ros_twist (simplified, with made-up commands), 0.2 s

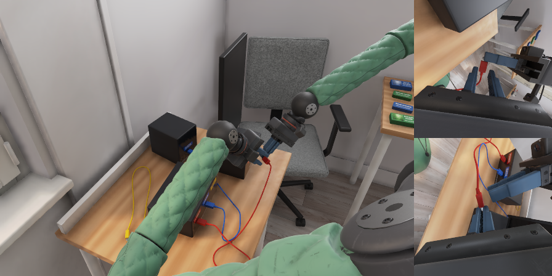R 592 -130 893, 11 68 -72, 32 66 68, 3. L 570 -92 914, -14 -71 -70, -11 -69 72, 24. Base. Camera 89 499 1596, 62 -47 -63, -61 -79 -1

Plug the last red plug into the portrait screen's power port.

right_twist: {linear: {x: 0.000, y: 0.000, z: 0.000}, angular: {x: 0.00, y: 0.00, z: 0.00}}
right_gripper: {position: 0.000}
left_twist: {linear: {x: -0.008, y: -0.043, z: -0.045}, angular: {x: 0.00, y: 0.00, z: 0.00}}
left_gripper: {position: 0.024}
cmd_vel: {linear: {x: 0.000, y: 0.000}, angular: {z: 0.00}}
